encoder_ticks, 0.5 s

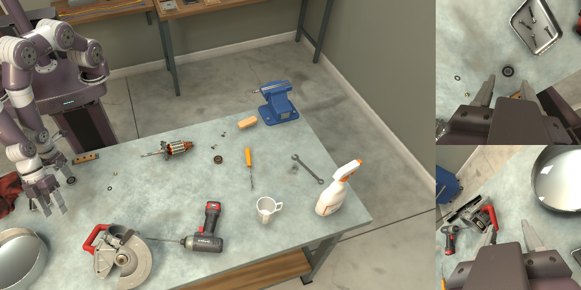R joints -22 44 9 98 42 -10 3, 580 -13 1072, 58 10 -81, -31 -89 -34, 56. L joints -36 35 30 100 0 15 -14, 348 -19 986, 0 0 -100, -77 -64 0, 56. Torso joints 873. Base. Camera 1205 389 2007, -60 16 -78, 30 95 -3
1803,2554,2152,3167,2522,1934,2081,56,1638,2446,2385,3189,2048,2220,1885,56,873,0,0,2048

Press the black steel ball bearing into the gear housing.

1803,2554,2152,3167,2521,1934,2082,56,1639,2469,2394,3176,2049,2201,1883,56,873,0,0,2048
